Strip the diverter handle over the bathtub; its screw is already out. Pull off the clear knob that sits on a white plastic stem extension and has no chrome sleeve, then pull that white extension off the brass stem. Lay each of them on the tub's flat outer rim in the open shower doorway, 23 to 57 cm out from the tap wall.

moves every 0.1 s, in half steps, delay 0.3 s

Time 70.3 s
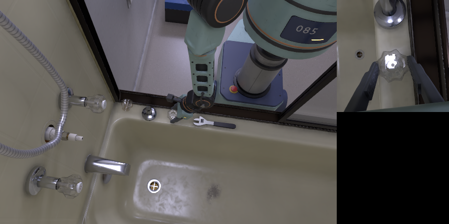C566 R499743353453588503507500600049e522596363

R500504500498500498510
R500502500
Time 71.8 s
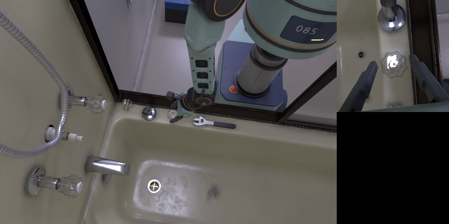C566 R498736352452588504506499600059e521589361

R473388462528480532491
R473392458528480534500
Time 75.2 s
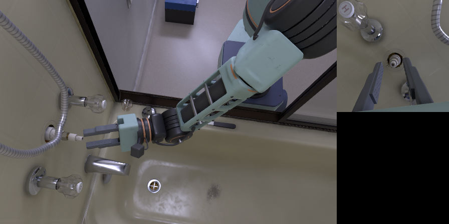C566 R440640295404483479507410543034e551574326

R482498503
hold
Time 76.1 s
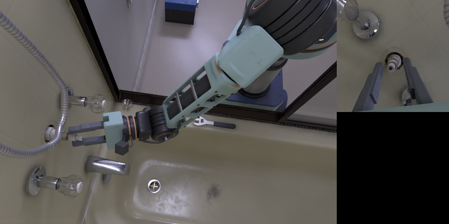C566 R434640296404483479507410543034e547576329

hold
hold
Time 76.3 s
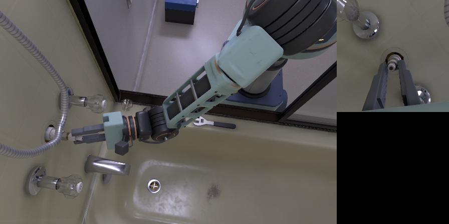C566 R434640296404483479507410543016e547576329

R506498501
R512498500
R520498499
R528498497
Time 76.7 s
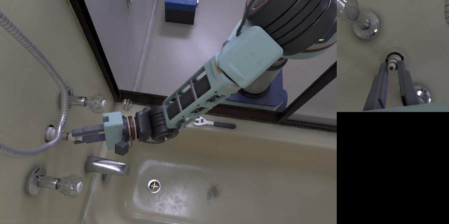C566 R433640296404483479507410543016e547576329

R538498496
R530498495
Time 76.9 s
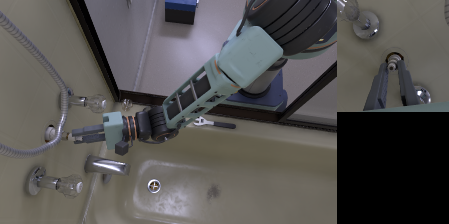C566 R433640296404483479507410543016e547576329

R532500495
R534498496
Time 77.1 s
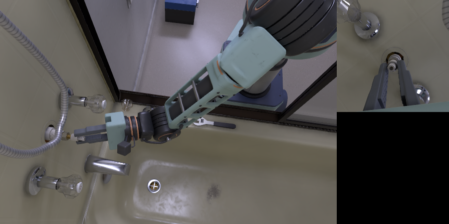C566 R436640296404483479507410543016e548575328

R524500498
hold
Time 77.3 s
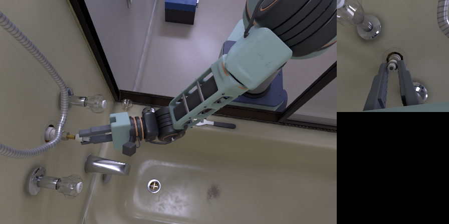C566 R439640295404483479507410543016e550573326

hold
hold
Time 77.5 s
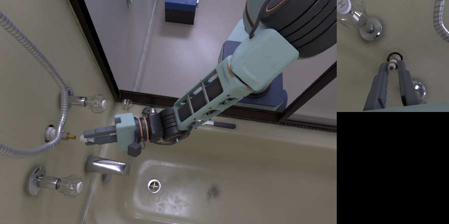C566 R441640295404483479507410543016e551573326

hold
hold
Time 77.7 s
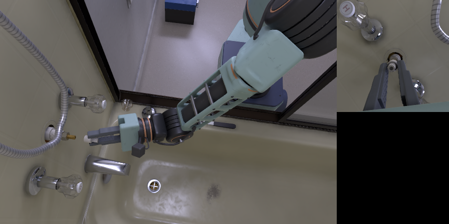C566 R443640295404483479507410543016e552573325

hold
R498500500
hold
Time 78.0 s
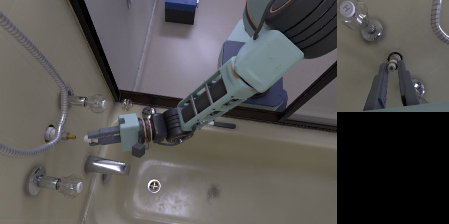C566 R443640295404483479507410543016e552573325

hold
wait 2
R529504503495504495500
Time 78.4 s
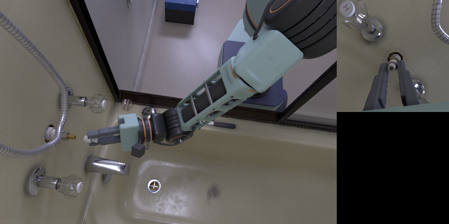C566 R443640295404483479507410543016e552573325

R558512506490508488500e524466484
R586526518482512479500e529448481
R594538531479516471500
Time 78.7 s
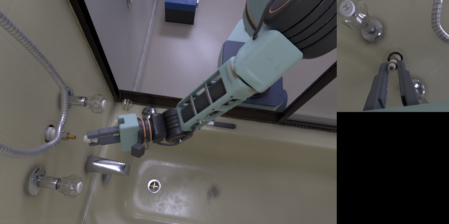C566 R443640295404483479507410543016e552573325

R593554545476518468500
R590560552476520466500
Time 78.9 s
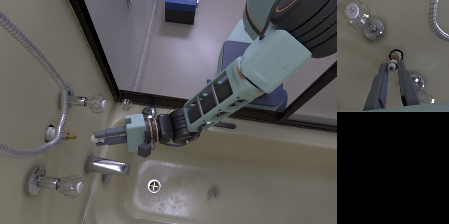C566 R449641295403486482504411546016e554571324

R582564555474522466500
R576566556474522466500e495470505
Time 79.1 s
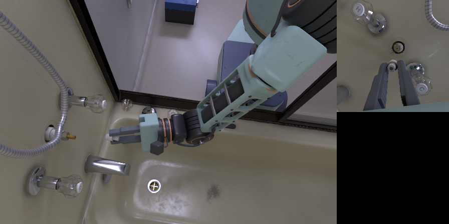C566 R457645298401494487498414552016e556566322

R571568557474520466500e484474511
R565570558476520464500
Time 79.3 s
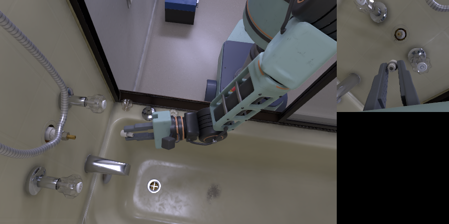C566 R465651303400503493493419558016e558562321

R560570557476520464500
R558570555476520464500
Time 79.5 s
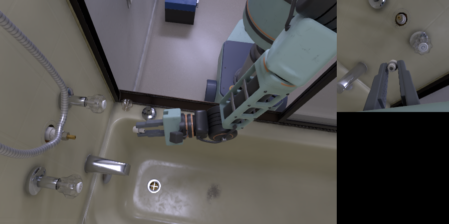C566 R471656307401513499489425565016e558559321

R556572553474520466500
R554574556476520466500e462496525
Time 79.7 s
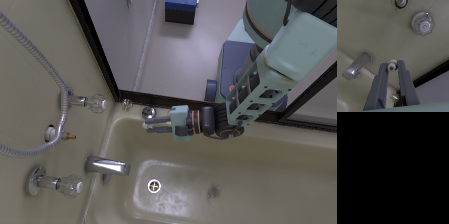C566 R478664314404526504485433573016e555556323

R552576554476520466500
R550576552476520464500
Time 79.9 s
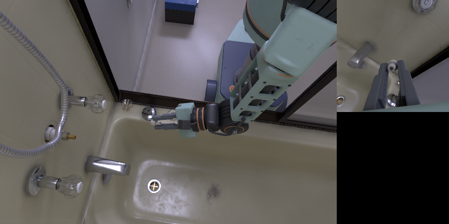C566 R482669317406534506483439577016e554556324

R550578552474520464500
R548582553474520464500
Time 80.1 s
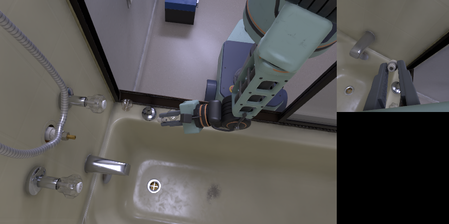C566 R488677323412546510482449584016e549555327

R547586551476518466500e443524544
R545588549476518466500
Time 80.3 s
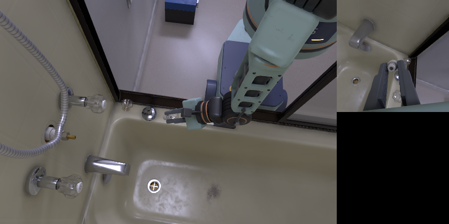C566 R492684327418556511482458589016e546556330

R545590549476518466500
R545594549474520464500
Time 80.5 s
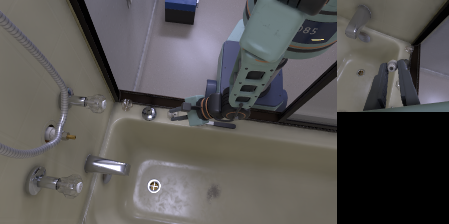C566 R495690331423563511483464592016e543557331

R543600548474520464500
R540608546474520466500
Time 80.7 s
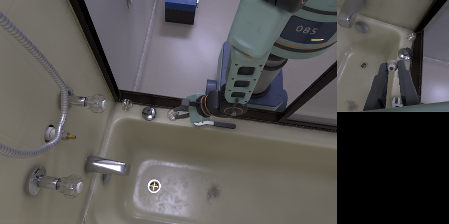C566 R500700336433573509486475596016e536561338

R538612542476518468500e436580588
R535614539479516469500
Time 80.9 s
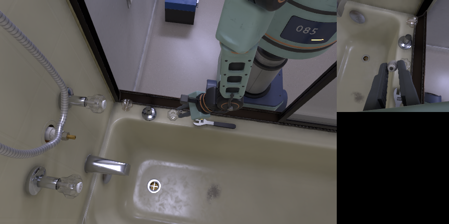C566 R503706339439579508489482598016e533563340

R528608532484512478500
R522600525490506488500
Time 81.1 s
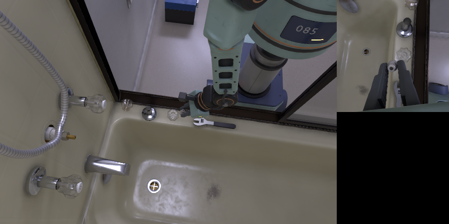C566 R508718344450587504495492600016e525573350

R515588516
R510576512
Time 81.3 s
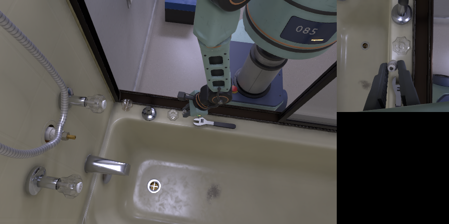C566 R510728347457590501499498600016e521581357

R506564509
R505552505
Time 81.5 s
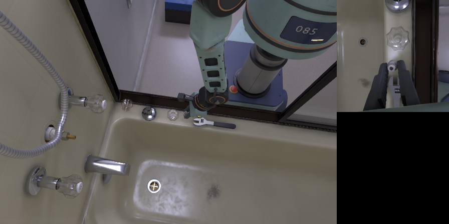C566 R512736349459591500499500600016e521589360

R502540502
R500530500
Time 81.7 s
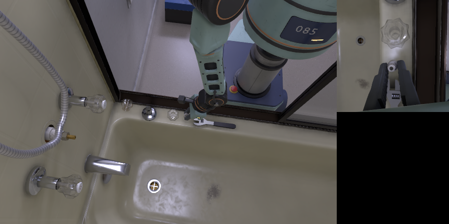C566 R512741350459591500499500600016e522592360

R500516500
hold
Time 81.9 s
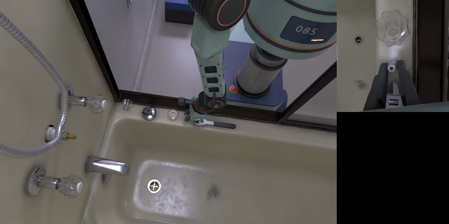C566 R513747350459591499499500600016e524598361

hold
hold
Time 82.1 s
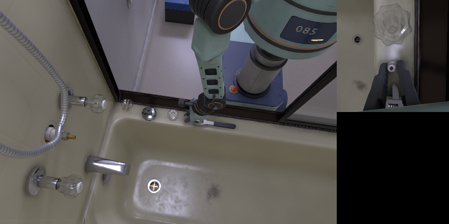C566 R512748350459591499499500600016e524600361

R500502500500500498512
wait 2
R500502500500500500500
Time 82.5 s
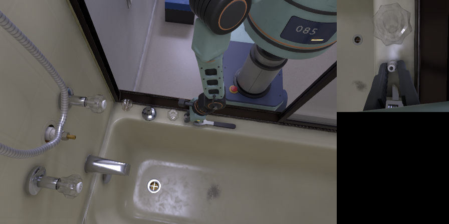C566 R512748350459591499499500600016e524600361

hold
hold
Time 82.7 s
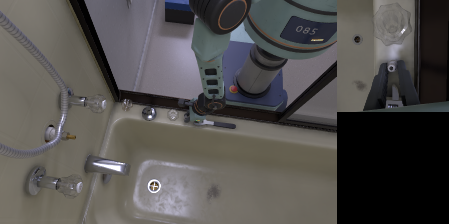C566 R512748350459591499499500600016e524600361

R500498500
R502482502
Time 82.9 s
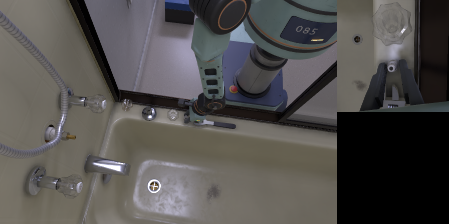C566 R512748350459591499499500600028e524600361

R502464502500500500511
R504440499
R506428501500500500532
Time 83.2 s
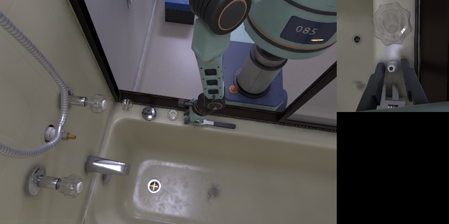C566 R513748350459591499499500600028e524600361

R510418500
R514414502500500500537e482422499
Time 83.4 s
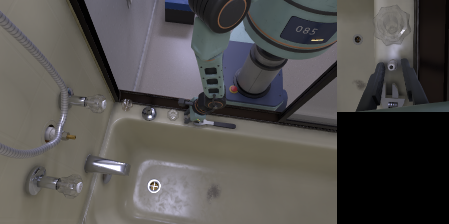C566 R513745350459591499499500600028e523595361

R518418501e486426498
R521426503500500500506e489432498
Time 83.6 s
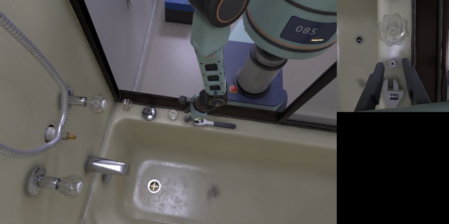C566 R513738350459591499499501600051e521589360

R520436501e495442495
R520446501e497454496
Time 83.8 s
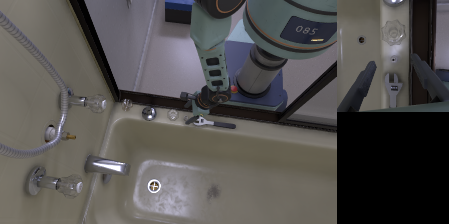C566 R515731350459591499499501600076e520582360

R514466500
hold
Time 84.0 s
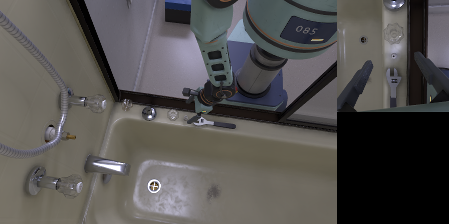C566 R517724350459591499499501600080e519576360

hold
R500498500
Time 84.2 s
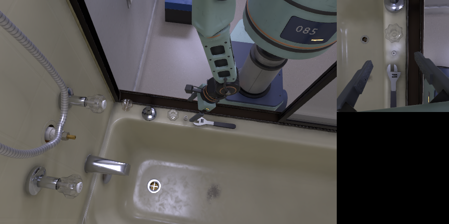C566 R518720350459591499499501600080e519574360

hold
hold
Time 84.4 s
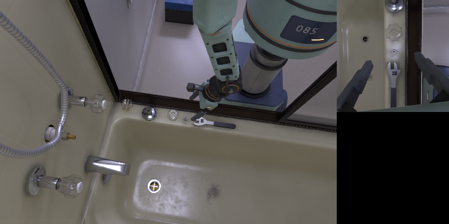C566 R519719350459591499499501600080e519573360

hold
hold
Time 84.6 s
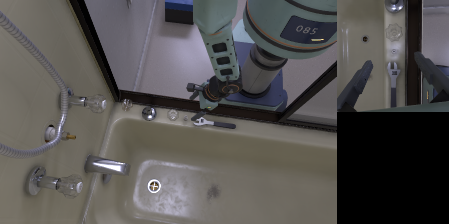C566 R519719350459591499499501600080e519573360

hold
hold
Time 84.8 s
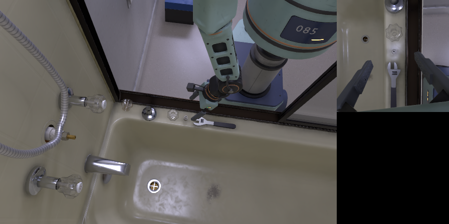C566 R519719350459591499499501600080e519572360

hold
hold
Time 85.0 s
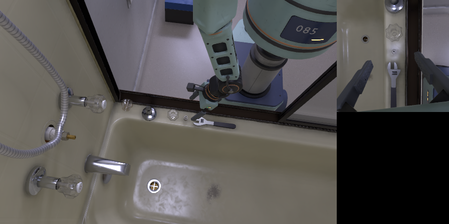C566 R519719350459591499499501600080e519572360

hold
hold
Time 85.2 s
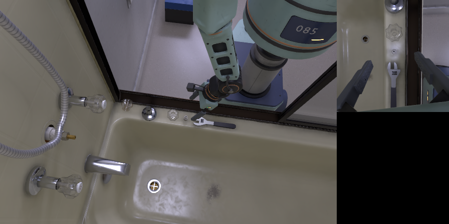C566 R519719350459591499499501600080e519572360

done
